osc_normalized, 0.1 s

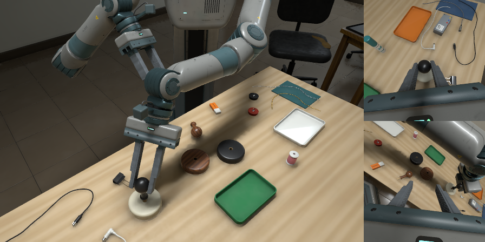R 554 -167 207, 48 44 -76, 85 -45 28, 70. L 831 -212 93, 52 -24 -82, -34 -94 7, 38. Camera 1207 -126 647, -74 3 -67, 4 100 0

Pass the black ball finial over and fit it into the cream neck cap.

[0.000, 0.000, 0.000, 0.000, 0.000, 0.000, -0.09, -0.002, 0.001, -0.013, 0.000, 0.000, 0.000, 0.57]
